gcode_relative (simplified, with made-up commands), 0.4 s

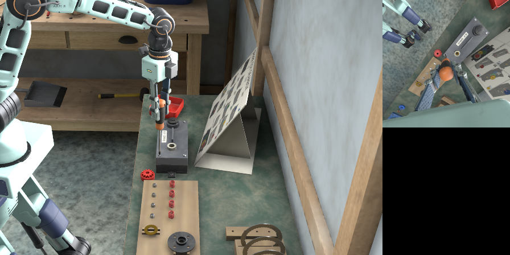R 447 200 237, -1 -1 -100, 38 92 -1, 32. Base. Camera 799 -1054 1051, -16 81 -56, 98 22 3

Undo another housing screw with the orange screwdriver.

G91 G1 X0.4 Y1.0 Z0.1 A-0.1 B0.4 C2.4 S0.0
